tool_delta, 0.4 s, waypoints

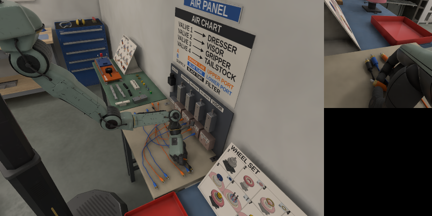R 136 891 687, 38 92 -12, -30 0 -95, 1, tips 22 41 128, 25 68 130, 8 53 77, -13 51 68. Base. Camera 889, 0 60 80, 100 -1 0

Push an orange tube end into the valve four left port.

R499500499500500500505t500498501i499506500m500500510r500498510 B500500500
